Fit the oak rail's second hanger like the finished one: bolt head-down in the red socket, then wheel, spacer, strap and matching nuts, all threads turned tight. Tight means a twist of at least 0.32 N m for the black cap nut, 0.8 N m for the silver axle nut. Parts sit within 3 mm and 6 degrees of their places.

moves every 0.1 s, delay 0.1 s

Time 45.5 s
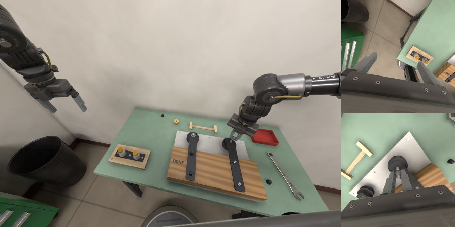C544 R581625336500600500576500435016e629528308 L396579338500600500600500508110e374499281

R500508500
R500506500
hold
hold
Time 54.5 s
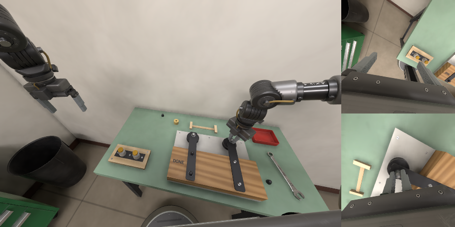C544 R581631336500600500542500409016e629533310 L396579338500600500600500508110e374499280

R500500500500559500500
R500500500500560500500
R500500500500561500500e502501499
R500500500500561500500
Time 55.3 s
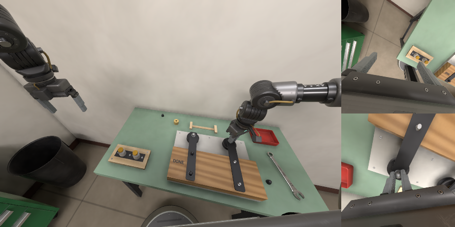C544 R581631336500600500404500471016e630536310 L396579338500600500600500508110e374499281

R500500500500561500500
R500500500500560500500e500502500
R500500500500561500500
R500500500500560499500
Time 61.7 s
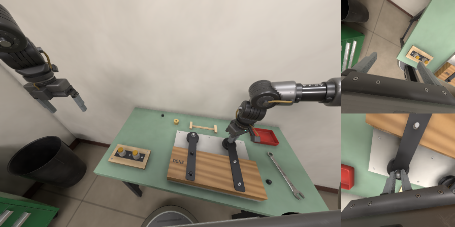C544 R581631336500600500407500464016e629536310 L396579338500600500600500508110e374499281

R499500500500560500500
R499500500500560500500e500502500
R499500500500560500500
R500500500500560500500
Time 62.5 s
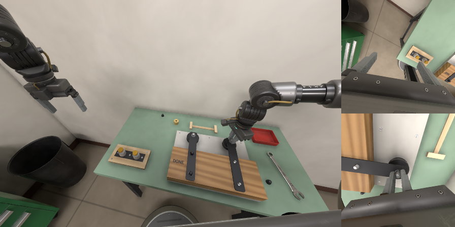C544 R581631336500600500492500600016e630538310 L396579338500600500600500508110e374499281

R500500500500560500500e502501499
R499500500500560500500
R499500500500561500500
R499500500500561500500e501503500
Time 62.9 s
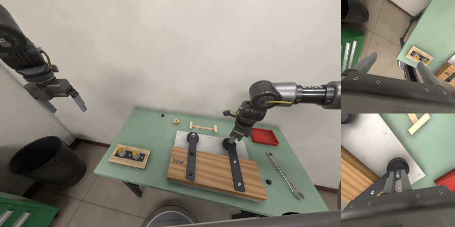C544 R581631336500600500571500570016e631539310 L396579338500600500600500508110e374499281

R500500500500561500500
R500500499500556500511
R499500499500536500500e502500499
hold
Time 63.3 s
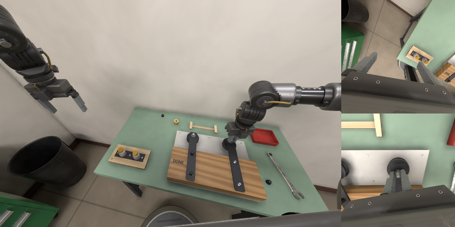C544 R581631336500600500600500503016e631541310 L396579338500600500600500508110e374499281

hold
R500500500500496500500
R500500500500476500500
R500500500500454500500
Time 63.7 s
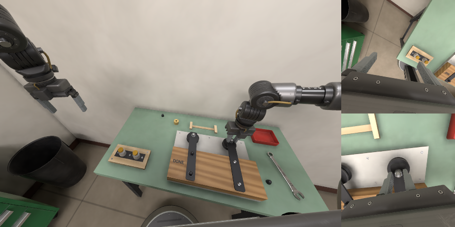C544 R581631336500600500600500497027e631540310 L396579338500600500600500508110e374499281

R500500500500442501500e500496499
R500500500500440500500
R501499500500440500500
R500500500500439500500
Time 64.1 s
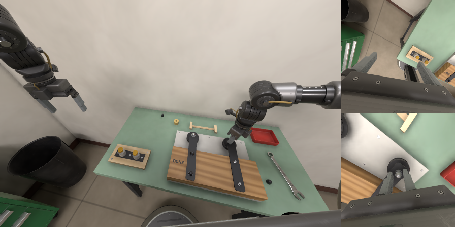C544 R581631336500600500571500570027e631539310 L396579338500600500600500508110e374499281

R500500500500439500500e498496501
R500500500500439500500
R500500500500440500500
R500500500500440500500e500498500
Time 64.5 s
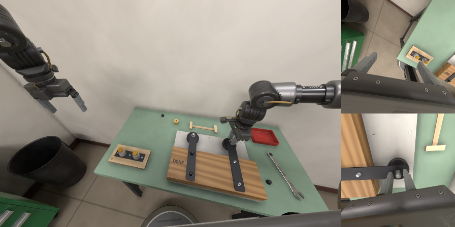C544 R581631336500600500490500600027e630538310 L396579338500600500600500508110e374499280

R500499500500440500500
R500499500500439500500e499494500
R501500499500440500500
R500500500500440500500
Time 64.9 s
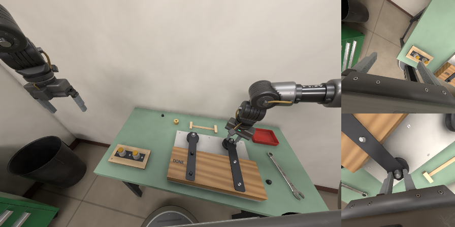C544 R581631336500600500418500557027e630537310 L396579338500600500600500508110e374499280

R500500500500440500500e500497500
R500500500500440500500
R500500500500440500500
R500500500500440500500e499495500
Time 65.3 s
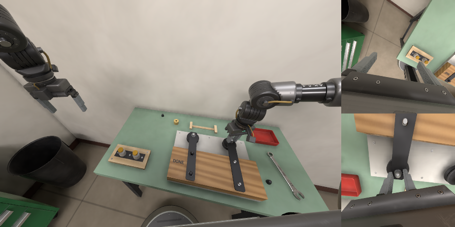C544 R581631336500600500404500473027e629536310 L396579338500600500600500508110e374499280

R500500500500440501500
R500500500500439500500
R500500500500440500500
R500500500500440500500e499494500
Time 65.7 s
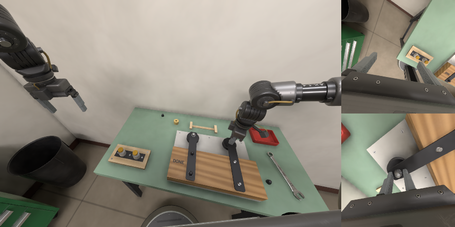C544 R581631336500600500458500409027e629535310 L396579338500600500600500508110e374499281

R500500500500440500500
R500499499500444500482
R500499499500465500500
R500500500500486500500
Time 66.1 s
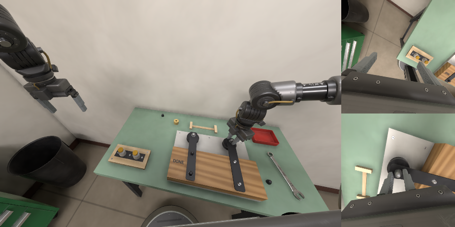C544 R581631336500600500537500407019e629533310 L396579338500600500600500508110e374499280

R500500500
R500500500500504500500
R500500500500525500500
R500500500500547500500e501502500
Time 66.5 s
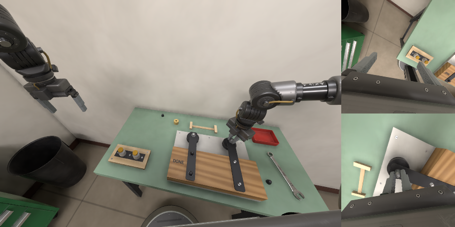C544 R581631336500600500537500407016e629533310 L396579338500600500600500508110e374499280

R500500500500558500500
R500500500500559500500
R500500500500560500500e500501500
R500500499500561500500
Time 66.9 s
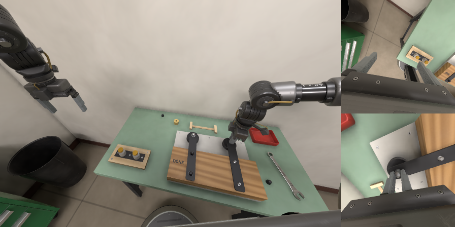C544 R581631336500600500467500405016e629535310 L396579338500600500600500508110e374499280

R500500499500561500500
R500500499500560500500
R500500499500560500500e501502500
R500500499500560501500
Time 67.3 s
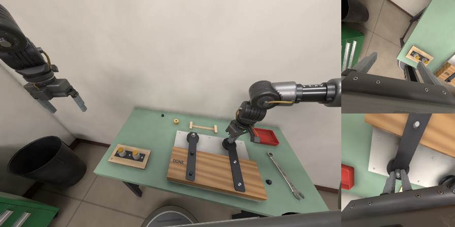C544 R581631336500600500406500465016e630536310 L396579338500600500600500508110e374499280

R499500499500560501500
R499500499499560500500e500502501
R499500499499560500500
R499500499500560501500e499502500
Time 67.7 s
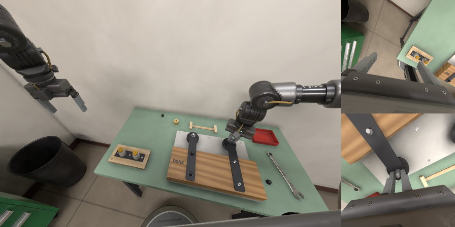C544 R581632336500600500418500558016e630538310 L396579338500600500600500508110e374499280

R499500499500561501500
R499500500500560501500
R499500500500560501500e500502500
R499500500500560501500
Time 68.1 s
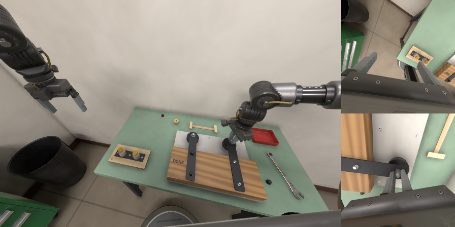C544 R581631336500600500492500600016e630539310 L396579338500600500600500508110e374499281

R499500500500560500500
R499500500500561500500
R499500500500561501500e501501499
R499500500500560501500
